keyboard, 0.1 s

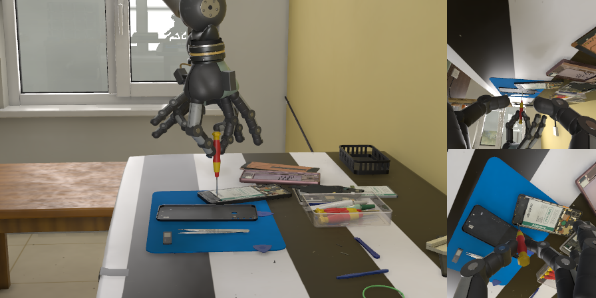R -12 246 1096, 9 100 3, 74 -9 67, 5, tips 0 -12 144, 23 78 145, 0 11 146, -23 78 145. L -35 266 1324, 4 70 -71, 100 0 6, 29, tips 0 25 129, 23 -102 129, 0 -22 131, -23 -103 129. Base. Camera 1051, 0 22 97, 100 0 0

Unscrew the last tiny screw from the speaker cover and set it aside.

R> a1 f2 s1 x5
